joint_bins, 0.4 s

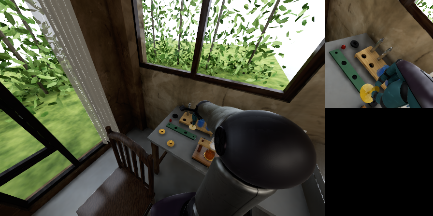R joints 0 6 -19 114 0 23 4, 493 -133 1016, 1 0 -100, 93 -37 0, 2, tips 15 36 124, 16 60 125, 7 45 63, -10 42 56, -22 41 51. Torso joints 631. Base. Camera 27 141 1529, 78 -11 -62, -14 -99 0

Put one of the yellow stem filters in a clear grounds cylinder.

155 103 102 137 173 149 41 0 128 128 128 128 128 128 128 128 127 127 129 127 128 128 128 128 128 128 128
